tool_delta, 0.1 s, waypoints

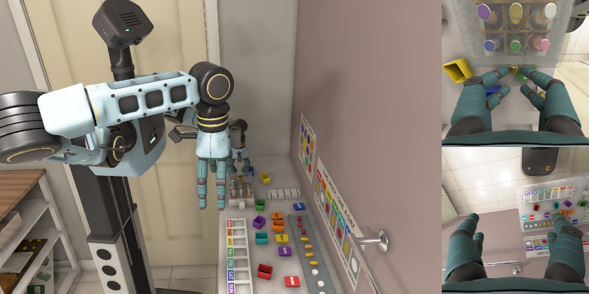R -28 375 546, 0 100 0, 15 0 99, 112, tips 19 -66 131, 19 66 131, -19 66 131, -19 -66 131. L 45 772 1217, 0 100 0, -100 0 1, 18, tips 18 16 131, 19 -18 132, -19 -17 131, -19 17 131. Base. Camera 831, -2 46 89, 100 5 0

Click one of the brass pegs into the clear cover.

R500500500i500500500m500500500r500500500 L500503503500500500499i500500500m500499500r500500500 B500499500
